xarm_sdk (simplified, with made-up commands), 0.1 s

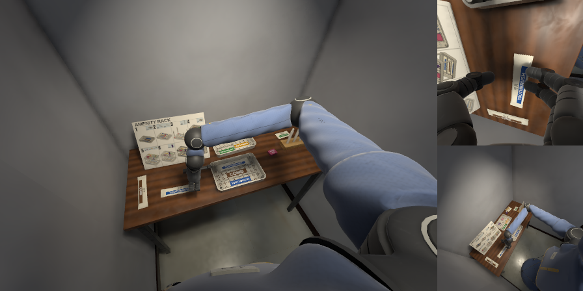R 642 -15 80, 29 11 -95, -96 6 -29, 56, tips 0 -40 165, 15 38 166, -15 38 166. Base. Head -15 47. Camera 135 -27 866, 66 -18 -73, -27 -96 0
arm.set_servo_cartesian([642.4, -14.7, 79.6, -163.2, 7.2, -91.7])
arm.set_gripper_position(314)
arm.move_thumb(0.0, -40.3, 164.6)
arm.move_index(15.2, 38.4, 166.5)
arm.move_middle(-15.2, 38.4, 166.5)
base.move(0.0, 0.0, 0.0)
head.move(-15.4, 46.6)

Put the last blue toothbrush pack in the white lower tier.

arm.set_servo_cartesian([629.1, 34.4, 70.2, -164.8, 8.4, -91.8])
arm.set_gripper_position(312)
arm.move_thumb(0.0, -39.8, 164.0)
arm.move_index(15.2, 38.3, 166.6)
arm.move_middle(-15.2, 38.3, 166.5)
head.move(-15.3, 46.6)
